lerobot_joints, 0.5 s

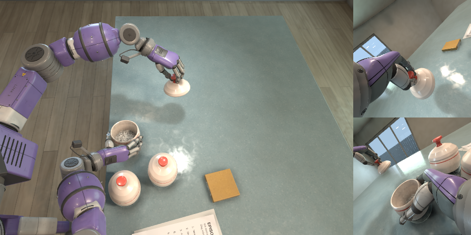R joints 123 -19 -114 100 -164 75 5, 404 327 61, 22 86 -45, 97 -25 0, 96, tips 16 -15 122, 21 105 124, 3 100 126, -12 100 122. L joints -39 105 75 65 128 -52 -48, 595 496 182, 35 -9 -93, -84 41 -35, 6, tips 15 -38 122, 22 -60 125, 4 -59 125, -12 -55 122. Torso joints 404. Camera 509 -81 862, 10 51 -85, 99 -9 6
{"right_j1.pos": 122.6, "right_j2.pos": -19.5, "right_j3.pos": -114.0, "right_j4.pos": 99.9, "right_j5.pos": -163.7, "right_j6.pos": 75.3, "right_j7.pos": 5.1, "right_grip.pos": 100, "right_thumb_x.pos": 16.1, "right_thumb_y.pos": -14.8, "right_thumb_z.pos": 121.9, "right_index_x.pos": 20.6, "right_index_y.pos": 105.0, "right_index_z.pos": 124.3, "right_middle_x.pos": 3.2, "right_middle_y.pos": 100.4, "right_middle_z.pos": 125.7, "right_ring_x.pos": -12.4, "right_ring_y.pos": 99.5, "right_ring_z.pos": 121.6, "left_j1.pos": -39.4, "left_j2.pos": 104.6, "left_j3.pos": 75.3, "left_j4.pos": 65.1, "left_j5.pos": 128.0, "left_j6.pos": -51.6, "left_j7.pos": -48.0, "left_grip.pos": 6, "left_thumb_x.pos": 15.0, "left_thumb_y.pos": -38.2, "left_thumb_z.pos": 122.0, "left_index_x.pos": 21.9, "left_index_y.pos": -60.0, "left_index_z.pos": 124.8, "left_middle_x.pos": 4.0, "left_middle_y.pos": -58.6, "left_middle_z.pos": 125.0, "left_ring_x.pos": -12.4, "left_ring_y.pos": -55.2, "left_ring_z.pos": 121.8, "t1.pos": 403.7}

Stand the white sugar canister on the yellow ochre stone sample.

{"right_j1.pos": 118.9, "right_j2.pos": -17.8, "right_j3.pos": -97.4, "right_j4.pos": 99.6, "right_j5.pos": -160.2, "right_j6.pos": 83.9, "right_j7.pos": -11.6, "right_grip.pos": 91, "right_thumb_x.pos": 14.1, "right_thumb_y.pos": 18.7, "right_thumb_z.pos": 124.9, "right_index_x.pos": 20.5, "right_index_y.pos": 76.9, "right_index_z.pos": 128.4, "right_middle_x.pos": 4.9, "right_middle_y.pos": 82.7, "right_middle_z.pos": 125.8, "right_ring_x.pos": -12.3, "right_ring_y.pos": 100.0, "right_ring_z.pos": 121.6, "left_j1.pos": -29.2, "left_j2.pos": 107.1, "left_j3.pos": 71.2, "left_j4.pos": 79.0, "left_j5.pos": 107.5, "left_j6.pos": -51.4, "left_j7.pos": -18.3, "left_grip.pos": 0, "left_thumb_x.pos": 18.2, "left_thumb_y.pos": -56.3, "left_thumb_z.pos": 114.9, "left_index_x.pos": 20.2, "left_index_y.pos": -44.3, "left_index_z.pos": 118.7, "left_middle_x.pos": 4.4, "left_middle_y.pos": -51.8, "left_middle_z.pos": 121.7, "left_ring_x.pos": -12.5, "left_ring_y.pos": -55.2, "left_ring_z.pos": 121.8, "t1.pos": 402.1}
